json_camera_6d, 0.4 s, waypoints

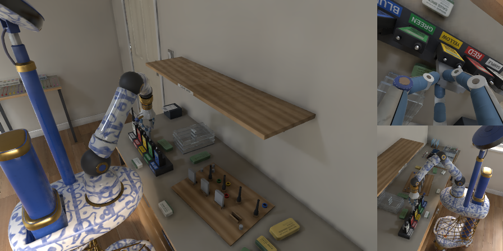R -237 22 1398, -3 82 57, -49 -51 71, 9, tips 0 -9 145, 12 6 146, -13 7 146. Base. Camera 915, -2 -86 -51
{"arm": {"position": [-0.237, 0.022, 1.398], "rotation": [-0.872, 0.260, -0.416, -0.490, -0.506, 0.710], "gripper": 0.009, "thumb": [0.000, -0.009, 0.145], "index": [0.012, 0.006, 0.146], "middle": [-0.013, 0.007, 0.146]}, "base": [0.000, 0.000, 0.000]}

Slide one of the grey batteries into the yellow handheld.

{"arm": {"position": [-0.238, 0.030, 1.403], "rotation": [-0.871, 0.261, -0.415, -0.490, -0.507, 0.709], "gripper": 0.010, "thumb": [0.000, 0.004, 0.137], "index": [-0.017, -0.003, 0.127], "middle": [0.017, -0.004, 0.125]}, "base": [0.000, 0.000, 0.000]}
